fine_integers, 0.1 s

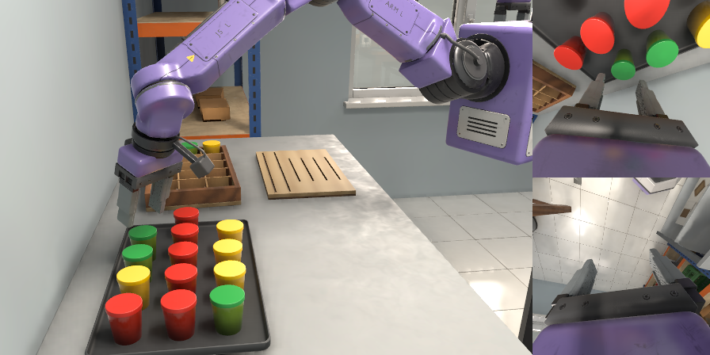R 383 -398 301, 0 0 -100, 0 100 0, 94. L 219 787 93, 31 13 -94, -38 92 0, 56. Base. Camera -525 1014 425, 79 -50 -35, -53 -85 -1
38282,-39803,30127,-14,31410,3,9400,21875,78728,9302,-5480,27453,942,5574,0,0,0

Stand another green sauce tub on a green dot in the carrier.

38275,-39801,30126,-21,31410,3,9400,21851,78881,8480,-5492,27453,948,5574,17,-1,3
